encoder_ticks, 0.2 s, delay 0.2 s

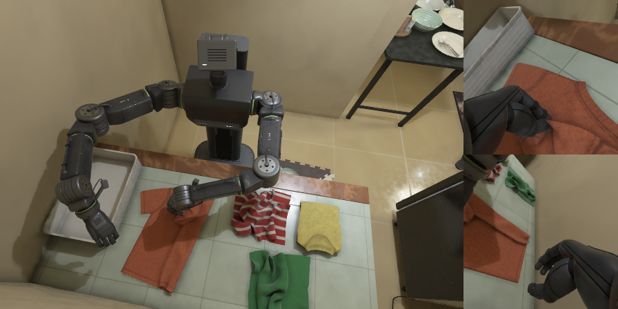R joints 111 47 -97 69 109 -65 -36, 645 -272 1052, 20 -15 -97, 59 81 0, 22, tips 13 22 104, 18 57 105, 4 57 105, -11 57 102, -23 58 92. L joints 95 6 -95 78 105 -69 -31, 483 -90 887, 6 30 -95, 17 94 31, 0, tips 13 -33 105, 21 -42 105, 2 -40 106, -11 -38 102, -23 -39 92. Torso joints 620. Base. Camera 752 119 1909, -46 -4 -89, -12 99 2
3307,2579,950,2837,3287,1312,1634,22,13,22,104,18,57,105,4,57,105,-11,57,102,-23,58,92,3127,2115,961,2930,3247,1259,1691,0,13,-33,105,21,-42,105,2,-40,106,-11,-38,102,-23,-39,92,620,0,0,2048

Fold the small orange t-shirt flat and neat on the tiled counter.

3307,2579,950,2837,3287,1312,1634,22,13,22,104,18,57,105,4,57,105,-11,57,102,-23,58,92,3129,2140,955,2949,3228,1276,1723,0,14,-55,96,16,-29,100,4,-33,102,-11,-39,102,-23,-39,92,620,0,0,2048
